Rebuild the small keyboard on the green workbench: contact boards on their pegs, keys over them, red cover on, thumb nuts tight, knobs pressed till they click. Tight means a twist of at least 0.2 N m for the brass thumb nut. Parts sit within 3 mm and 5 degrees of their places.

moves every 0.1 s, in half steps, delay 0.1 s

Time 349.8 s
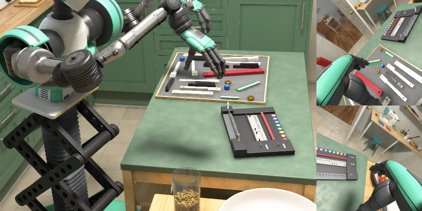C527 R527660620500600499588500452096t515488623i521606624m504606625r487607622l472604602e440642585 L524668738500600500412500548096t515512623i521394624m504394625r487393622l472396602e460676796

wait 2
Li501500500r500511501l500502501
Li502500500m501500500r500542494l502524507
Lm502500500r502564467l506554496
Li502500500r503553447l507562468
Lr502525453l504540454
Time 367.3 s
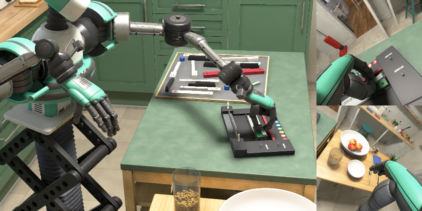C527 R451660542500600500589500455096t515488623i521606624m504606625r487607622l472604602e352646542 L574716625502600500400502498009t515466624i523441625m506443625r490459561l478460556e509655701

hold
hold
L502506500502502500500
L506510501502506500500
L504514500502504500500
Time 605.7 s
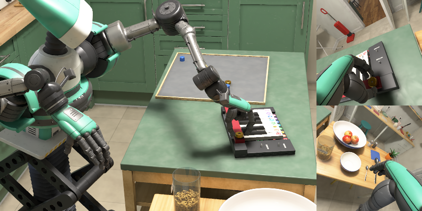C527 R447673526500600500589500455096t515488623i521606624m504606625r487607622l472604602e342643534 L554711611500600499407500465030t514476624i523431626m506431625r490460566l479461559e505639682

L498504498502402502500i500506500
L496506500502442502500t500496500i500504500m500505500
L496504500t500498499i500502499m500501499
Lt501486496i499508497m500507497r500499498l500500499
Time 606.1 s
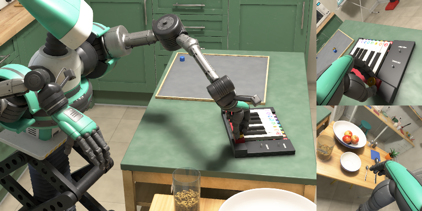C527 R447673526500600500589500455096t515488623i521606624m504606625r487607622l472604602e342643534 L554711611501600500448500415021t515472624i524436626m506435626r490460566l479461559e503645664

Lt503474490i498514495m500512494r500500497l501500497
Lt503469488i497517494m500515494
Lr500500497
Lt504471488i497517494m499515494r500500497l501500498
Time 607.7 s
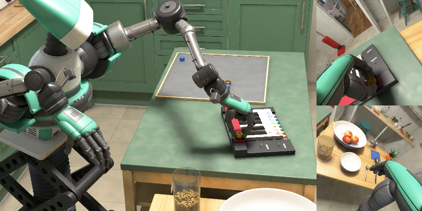C527 R447673526500600500589500455096t515488623i521606624m504606625r487607622l472604602e342644534 L553712611500600501400500507017t517469624i524438625m506437625r490458556l478459551e505639692

L500498502500580500500
L500498502500576500500t500478492i498514495m500511495e496518544
L500498502498572500500t500477491i498515495m500512495
L500498502498568500500
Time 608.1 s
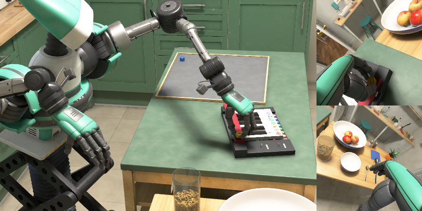C527 R447673526500600500589500455096t515488623i521606624m504606625r487607622l472604602e342644534 L553712611500600501420499560016t516469624i524437625m506437625r490457556l478458551e504643704

L500498502498566500500
L500498502500564500500t500478492
L500498502500564500500t499479492
L500498502498548500500
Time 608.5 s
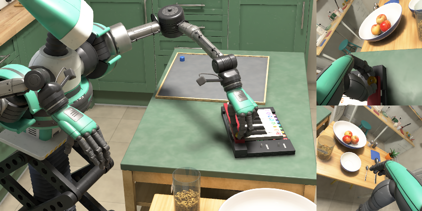C527 R447673526500600500589500455096t515488623i521606624m504606625r487607622l472604602e342644534 L553712612500600501457499590015t518468623i525437625m505437625r490457556l478458551e505650707

Lt496481493i497514495m501510496
hold
Lt494482493i497513495m501509496
L496498500500502500500t494483494m500508496
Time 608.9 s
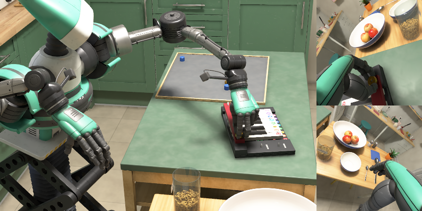C527 R447673526500600500589500455096t515488623i521606624m504606625r487607622l472604602e342644534 L553712612500600499477500597015t519468623i525437625m506438625r490457556l478458551e506654707

L496500502500508500500
L498500502502518500500t494482494m500509496
L498498502502528500500t494481493i497514495m501510496e506504482
L498498502500536500500t494479492i497515495
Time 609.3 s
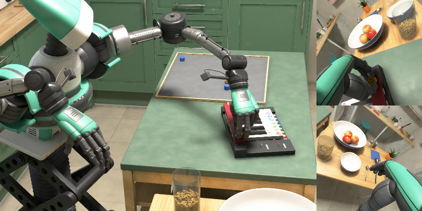C527 R447673526500600500589500455096t515488623i521606624m504606625r487607622l472604602e342644534 L553712612500600500483500599016t519468623i525437625m505438625r490457556l478458551e506655706

L498500502500530498500t493479492
L498500502m500511495
L500502502500504500500t493480492
Lt503484495i499508498m499510496
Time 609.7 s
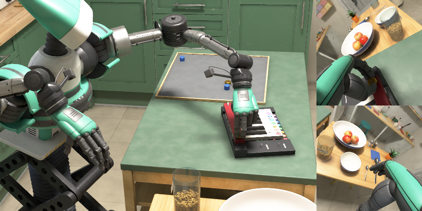C527 R446673526500600500589500455096t515488623i521606624m504606625r487607622l472604602e342643534 L553710611500600499501501600009t515464622i523442624m506438625r490457556l478458551e507656703

hold
Lt503487496i499507498m500509496
L502510504502512500500t502490496i499505498m500507497
L502510504502530500500t502495498i499503499m500505498
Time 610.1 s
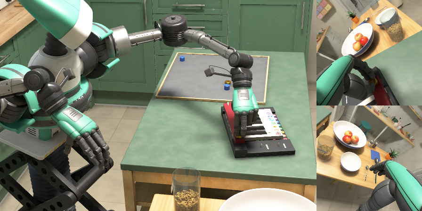C527 R446673526500600500589500455096t515488623i521606624m504606625r487607622l472604602e342643534 L553710611500600499502501600008t514464623i524443625m506438625r490457556l478458551e507657703

L502510504502548500500t501498500i499501500m500504499
L502512504504562500500t500499500m500503499
L500512504502550500500t499500500i500501500m500502499r500500501l500500501
L500512504502524500500t498501500i500501500
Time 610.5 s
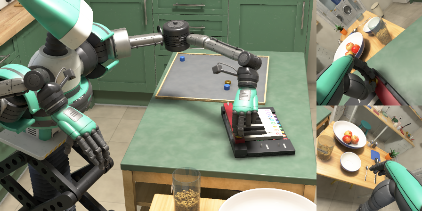C527 R446673526500600500589500455096t515488623i521606624m504606625r487607622l472604602e342643534 L553710611500600499533501594009t518464623i523441625m506438625r490457556l478458551e509660695

Lt497501500r500501502l501501502
Lt497500500
L500512504t497497499i500503499m501504498
L500512504502510500500t498496499r500499499l500499499
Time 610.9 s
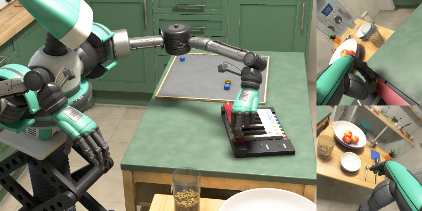C527 R446673526500600500589500455096t515488623i521606624m504606625r487607622l472604602e342643534 L553710611500600499543501590009t518464623i523442625m505438625r490458558l479459553e509661692

L500512504502524500500
L502512504504538500500t498495499i499503499m500505498r500499498e501502444
L504512502504548500500l500500499e497502423
L504512502502538500500
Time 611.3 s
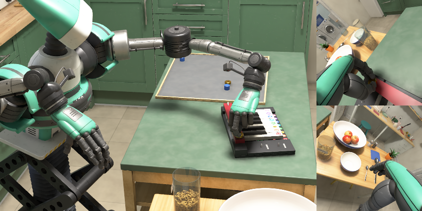C527 R446673526500600500589500455096t515488623i521606624m504606625r487607622l472604602e342643534 L553710612500600499560501580008t519464623i523443625m506437625r490457556l478458551e509661686

L502512502502518500500
Lt496497499i500502499m500504499
hold
Lt496498499i500501500
